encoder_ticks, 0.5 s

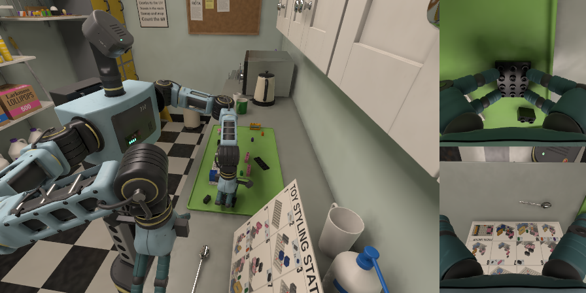R joints 100 66 -81 96 96 -108 -74, 466 -352 222, 0 0 -100, -25 97 0, 112, tips 19 -95 113, 19 94 113, -19 94 113, -19 -94 113. L joints 79 18 -92 88 -101 84 -16, 463 18 5, 0 0 -100, 5 -100 0, 34, tips 19 25 111, 19 -25 110, -19 -25 110, -19 25 111. Torso joints 729. Base. Camera 646 -520 636, -31 77 -55, 93 37 0
3189,2805,1131,3144,3144,820,1211,112,19,-95,113,19,94,113,-19,94,113,-19,-94,113,2945,2254,998,3048,903,2998,1861,34,19,25,111,19,-25,110,-19,-25,110,-19,25,111,729,0,0,2048

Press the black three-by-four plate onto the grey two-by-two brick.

3190,2806,1131,3147,3145,819,1212,112,19,-95,113,19,94,113,-19,94,113,-19,-94,113,2959,2259,1008,3060,915,3014,1866,19,19,19,109,19,-16,106,-19,-15,106,-19,15,106,729,0,0,2048
